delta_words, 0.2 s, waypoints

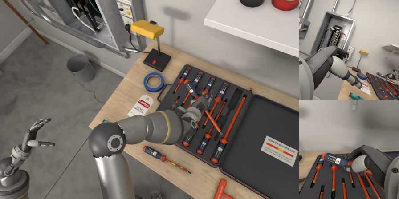R 115 752 315, -12 77 63, 87 -22 44, 18, tips 14 33 105, 19 64 106, 3 64 108, -12 107 94, -27 91 84. L -486 649 147, 94 22 26, 15 43 -89, 81, tips 13 10 103, 18 -89 104, 3 -89 105, -11 -90 102, -24 -88 86. Camera 866, -11 92 38, 99 12 0

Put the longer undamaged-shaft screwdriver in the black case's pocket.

R right 45 down 5 near 2 cw 15 close 15t501525488i499487498m500489497r500500500l500501499 L right 0
